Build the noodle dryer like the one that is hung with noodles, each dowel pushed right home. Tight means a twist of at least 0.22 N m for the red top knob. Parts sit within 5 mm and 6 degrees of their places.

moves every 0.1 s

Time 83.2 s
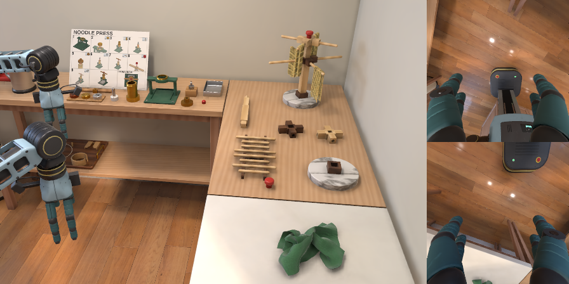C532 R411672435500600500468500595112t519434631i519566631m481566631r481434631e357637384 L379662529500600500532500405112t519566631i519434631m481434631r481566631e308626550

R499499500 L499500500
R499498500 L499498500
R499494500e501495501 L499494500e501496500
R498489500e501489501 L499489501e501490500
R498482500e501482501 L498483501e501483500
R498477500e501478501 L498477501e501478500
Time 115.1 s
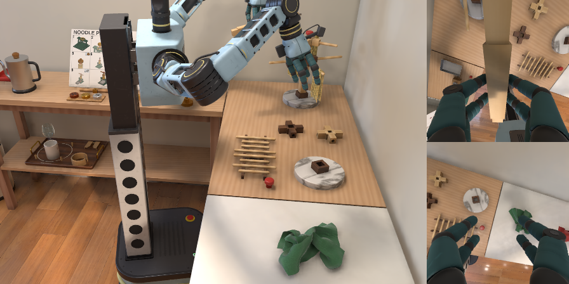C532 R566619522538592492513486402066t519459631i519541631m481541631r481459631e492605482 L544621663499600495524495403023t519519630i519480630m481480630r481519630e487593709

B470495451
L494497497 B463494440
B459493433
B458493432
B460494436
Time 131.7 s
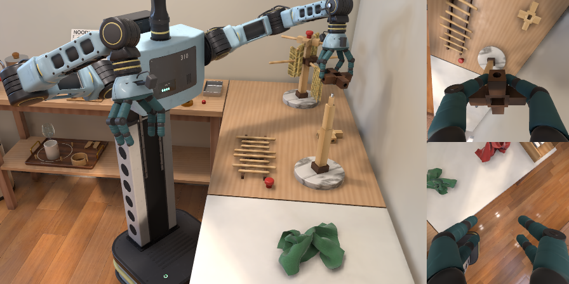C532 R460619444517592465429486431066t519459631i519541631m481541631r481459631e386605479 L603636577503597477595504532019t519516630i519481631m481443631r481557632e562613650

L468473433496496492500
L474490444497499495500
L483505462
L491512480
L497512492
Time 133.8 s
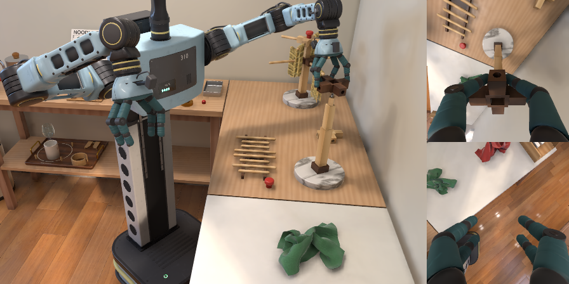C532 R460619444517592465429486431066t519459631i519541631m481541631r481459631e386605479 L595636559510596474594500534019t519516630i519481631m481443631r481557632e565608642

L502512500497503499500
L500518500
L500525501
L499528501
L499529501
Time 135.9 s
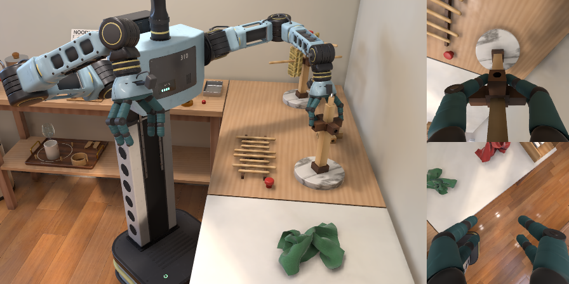C532 R460619444517592465429486431066t519459631i519541631m481541631r481459631e386605479 L596671559510595471595500531019t519517630i519481631m481443631r481557632e565618647

L499490503t500501500i500499500m500499500r500501500
L498481507t500503500i500497500m500497500r500503500
L497474511501500500500t500505500i500495500m500495501r500504501
L498473516t500508500i500492499m500499500r500501500
L505480529504500501500t500518500i500482500m500495500r500504500
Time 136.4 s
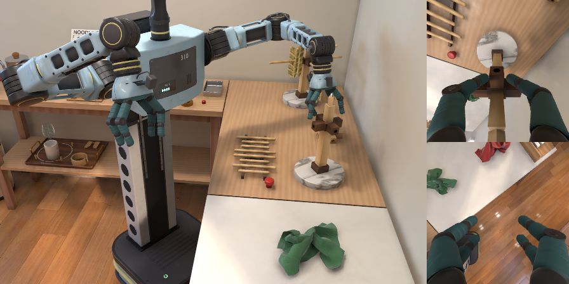C532 R460619444517592465429486431066t519459631i519541631m481541631r481459631e386605479 L595665561510595472595500531030t519522631i519476631m481438632r481561632e564618649

L514489543507501503500t500531500i500470500r500504499
L526503556509501504500t500531500i500470500
L535516563511500504500
L539531565511497504500
L541542562511493504500r500501500
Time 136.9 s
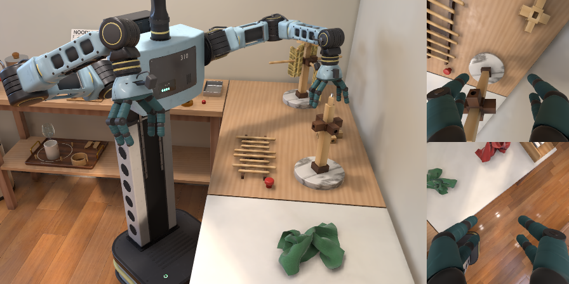C532 R460619444517592465429486431066t519459631i519541631m481541631r481459631e386605479 L606666582505598482595501531097t519557631i519444631m481434631r481565631e560621655

L539551558510489504500
L536557555510484504500
L531561554508480503500m500501500
L526563555507476503500m500504500r500497500
L519560553506474502500m500507500r500494500
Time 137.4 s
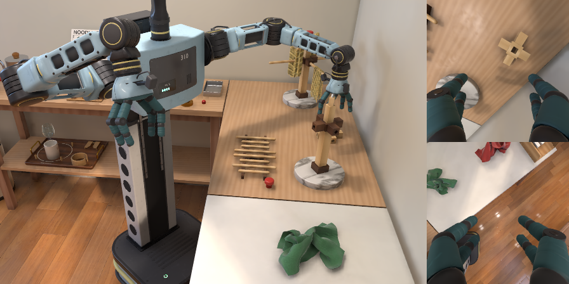C532 R460619444517592465429486431066t519459631i519541631m481541631r481459631e386605479 L620689605501600495586502551099t519558631i519442631m481435631r481566631e560625656

L512554550505474501500m500507500r500493500
L506543538504479500500
L502532525503485499500
L500520512
L499512505
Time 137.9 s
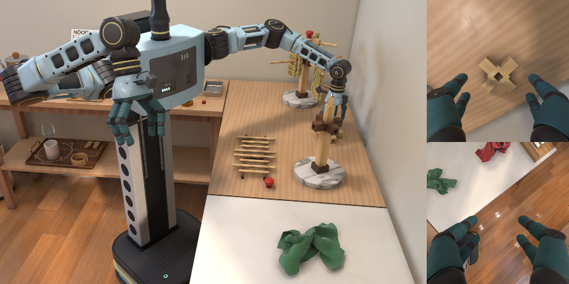C532 R460619444517592465429486431066t519459631i519541631m481541631r481459631e386605479 L623707620500600500569500573099t519558631i519442631m481442632r481559631e560627656

L499506502500499500500
L499502501
hold
hold
hold
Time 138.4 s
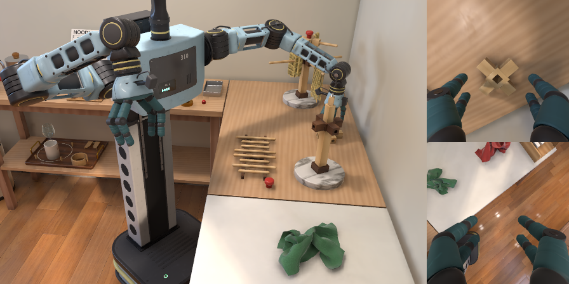C532 R460619444517592465429486431066t519459631i519541631m481541631r481459631e386605479 L624708620500600500568500573099t519558631i519442631m481442631r481558631e561627655

hold
hold
L499499499
hold
hold
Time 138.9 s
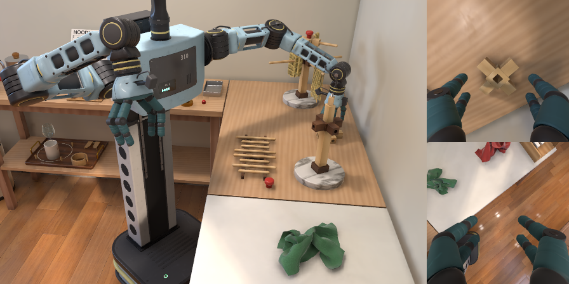C532 R460619444517592465429486431066t519459631i519541631m481541631r481459631e386605479 L624708620500600500568500573099t519558631i519442631m481442631r481558631e561627655

hold
hold
hold
L500507500
L500515499
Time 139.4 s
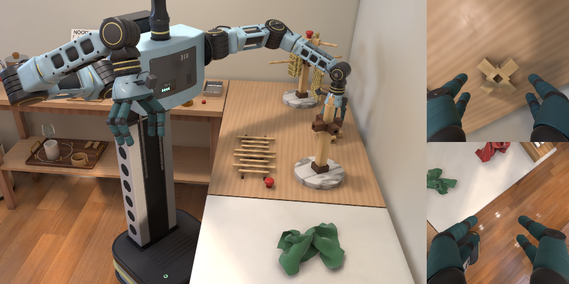C532 R460619444517592465429486431066t519459631i519541631m481541631r481459631e386605479 L624709620500600500568500573099t519558631i519442631m481442631r481558631e561627655

L500525499500501499500
L499529499
L499528500
L499522500
L499514501
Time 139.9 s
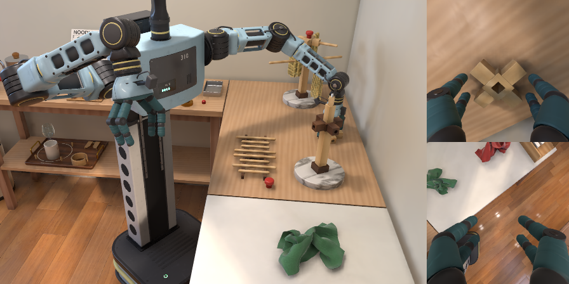C532 R461619444517592465429486431066t519459631i519541631m481541631r481459631e386605479 L624719619500600500569500573099t519558631i519442631m481442631r481558631e563629651

L499508500500499500500t500493500i500506500m500505500r500495500
L499504500t500487500i500512500m500511500r500489500
L499502500500500500500t500487500i500512500r500489500
Lt500488500i500512500m500510500r500489500
Lt500494500i500511500m500510500r500489500
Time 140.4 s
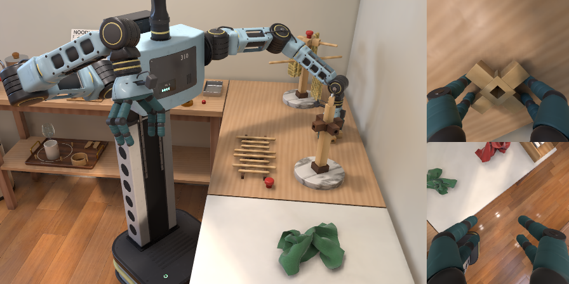C532 R460619444517592465429486431066t519459631i519541631m481541631r481459631e386605479 L624722619500600500568500573075t519545631i519453631m481452631r481548631e564630650

Lt500499500i500501500m500501500r500499500
Lt500489500i500517500m500517500r500483500
Lt500477497i500534495m500534496r500466496
Lt500469494i500546489m500547490r500454490
hold
Lm500545489
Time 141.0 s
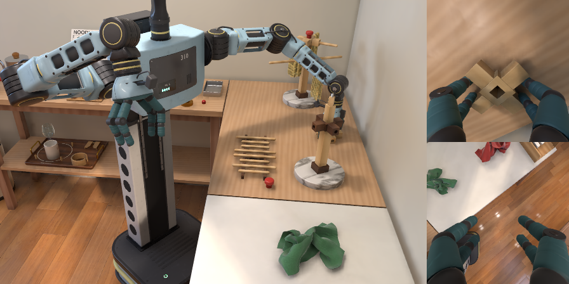C532 R460619444517592465429486431066t519459631i519541631m481541631r481459631e386605479 L624722619500600500568500573067t517540630i519457631m481455632r481544632e564630650

L499494500i500544488
L499485501
L499476497
L499470490500501500500
L499461479
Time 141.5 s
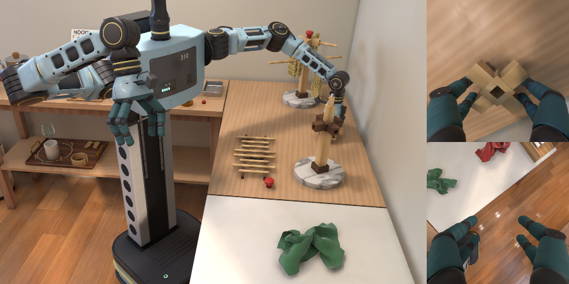C532 R460619444517592465429486431066t519459631i519541631m481541631r481459631e386605479 L624716618500600500569500573067t517540630i519457631m481455632r481544632e563628652

L500451467500502500500
L500440458
L500433453500502499500
L499428453500502499500e509482481
L498426453500503500500e510480477
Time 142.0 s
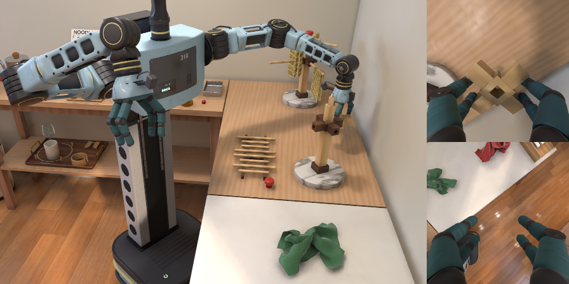C532 R461619444517592465429486431066t519459631i519541631m481541631r481459631e386605479 L624692602501600500570499571067t517540630i519457631m481455632r481544632e564624649

L497425454500504500500e510476473
L495425455500505500500
L492425456500507500500
L489426456500508500500
L484427455500510500500
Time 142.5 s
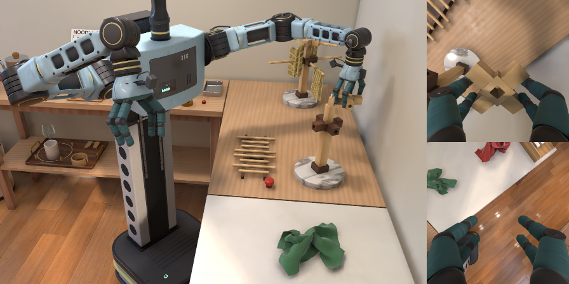C532 R460619444517592465429486431066t519459631i519541631m481541631r481459631e386605479 L622662583501600500576499565067t517540630i519457631m481455632r481544632e568614638

L479430454500511500500i499544488m499544489r499457490
L471435452500514500500i499544488m499544489r499457490
L462442450500517500500i499544489m499544490r499457490
L454456451500519500500i499544489m498544490r498457490e496476470
L450472454500519501500i498544489m498544490r498457490
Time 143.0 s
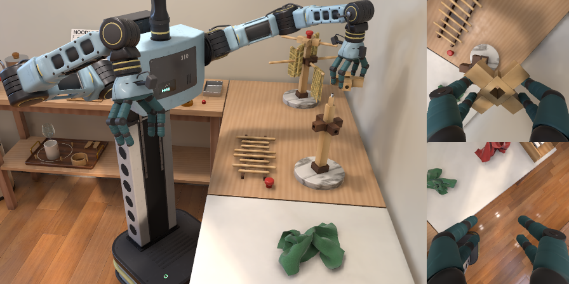C532 R460619444517592465429486431066t519459631i519541631m481541631r481459631e386605479 L610636563502600500587499548067t517540630i519457631m481455632r481544632e568604624

L455489463500517501500i498544489m498544490r498457490
L467503475500512501500i498544489m498544490r498457490
L481509487500507501500i498544489m498544490r498457490
L492510495i498544489m498544490r498457490
L497507500i498544488m498544490r498457490
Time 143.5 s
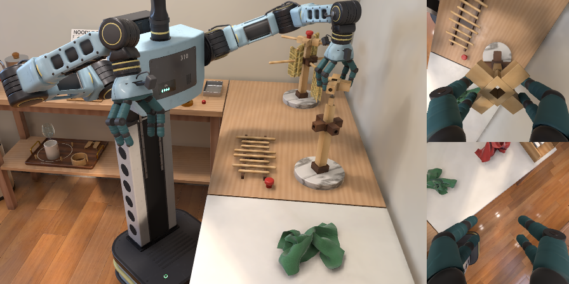C532 R460619444517592465429486431066t519459631i519541631m481541631r481459631e386605479 L598635552501600500594499533067t517540630i519457631m481455632r481544632e567602620

Li498544488m498544490r498457490
Lt502473495i498544489m498544490r498457490
L499500501i498544489m498544490r498457490
Li498544489m498544490r498457490
Li498544488m498544489r498456489
L499500501500501500500i498544488m498544490r498456490
